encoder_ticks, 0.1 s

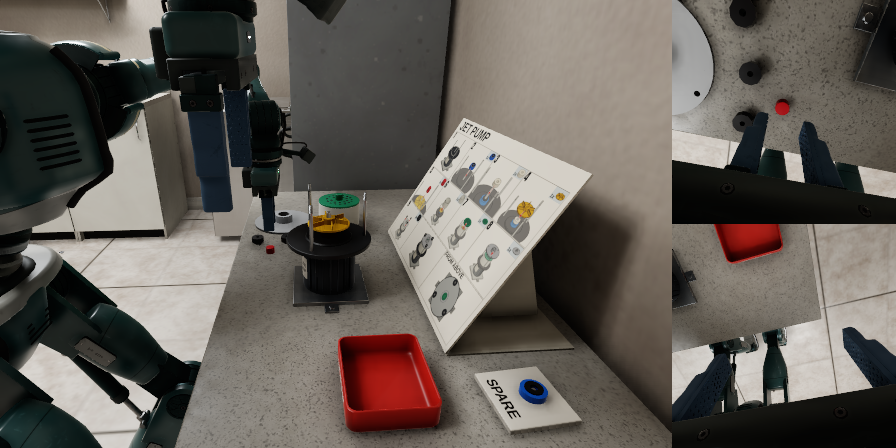R joints 123 58 -94 108 -66 106 -127, 390 -264 303, 0 1 -100, 0 -100 -1, 110. L joints 106 45 -117 122 92 -71 75, 374 171 73, 1 0 -100, 1 -100 0, 32. Torso joints 326. Base. Camera 458 -615 404, 6 92 -40, 100 -7 0
3445,2711,973,3277,1303,3255,599,110,3260,2563,715,3436,3089,1239,2897,32,326,0,0,2048

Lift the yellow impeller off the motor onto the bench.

3446,2711,973,3276,1303,3256,599,110,3313,2562,770,3423,3179,1177,2873,59,326,0,0,2048
